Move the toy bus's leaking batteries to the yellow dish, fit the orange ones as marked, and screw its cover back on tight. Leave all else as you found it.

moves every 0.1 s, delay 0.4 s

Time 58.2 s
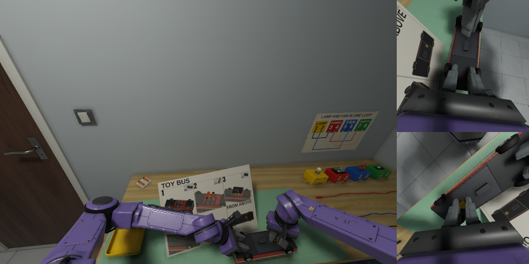C528 R578666324500600501405499530016e611577254 L546664319571570510514500401026e424616319

hold
hold
R501502501
hold
hold
R501499501
R501497501
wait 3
R500495501
R501490501499503502500 L499504501
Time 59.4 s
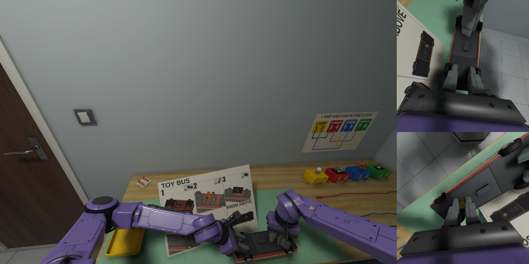C528 R578665324500600501405499530016e611576254 L546664319571570510514500401026e424616319

R502486501497513509500 L500497500500500502500
R505487501495525518500 L503490501499500504500
R507490501490536526500 L519483503498500512500e533488516
R511494501485543531500 L534482505497500520500e562483522
R512497502479545532500 L544487505497500524500
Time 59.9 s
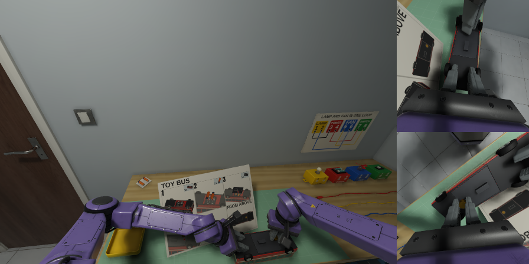C528 R578661324494600499408495539016e612575253 L546663319570571510514500401026e424615319

R513499502475543532500 L543494505497500524500
R511500502474538529500 L534497504498500518500
R508502501475531525500 L523497503499500511500
R504504500480522518500 L511498501
R500505500485514512500
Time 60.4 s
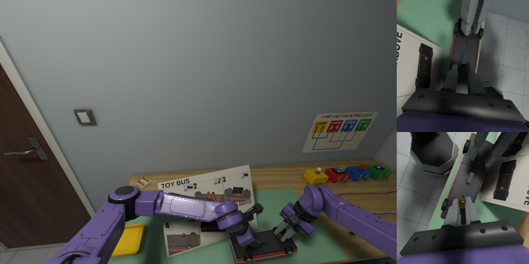C528 R582659324447584492457482589016e616586249 L560658321547588506514500401026e448609326

R499504500492507506500 L500500501500500500500
hold
L500500500
R500500500
R500500500500500500500
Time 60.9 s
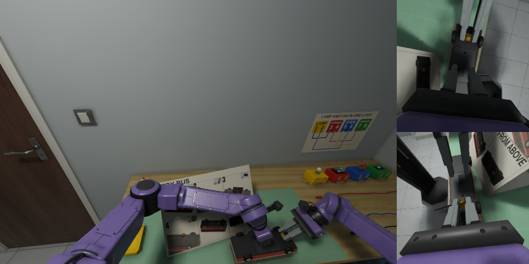C528 R584661324427568490486499599016e613595252 L565658322541591506514500401026e459605326

hold
R499501500 L500501500
R498505499 L499508500
R498509499 L499516500
R498512499500500501500 L499519499
R499512499 L500517499
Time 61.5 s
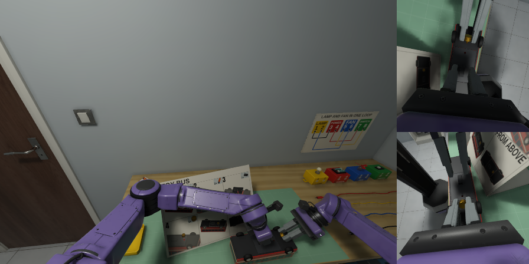C528 R584661324427567490486500599016e613596252 L565658322541591506514500401026e459605326

R499511499 L500511499500501500500
R500511500
R500512500
hold
L501501502500500501474
